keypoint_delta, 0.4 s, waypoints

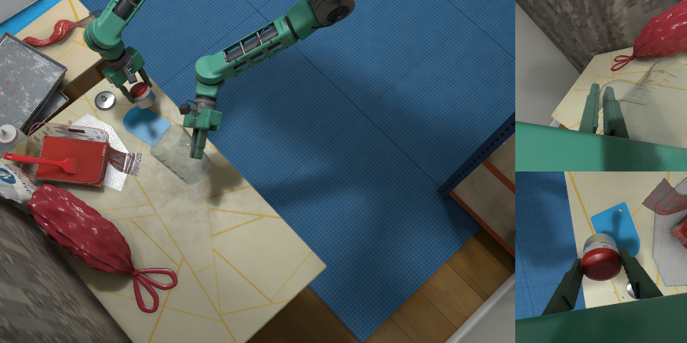R -371 1683 775, 26 92 -28, -67 -4 -74, 61. L -188 1589 529, -17 27 -95, -67 67 31, 9. Base. Camera 1779, -1 95 30, 100 1 0

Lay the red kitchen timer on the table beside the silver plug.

R503500507439516545460517551 L509508497517504498511522506 B500500500
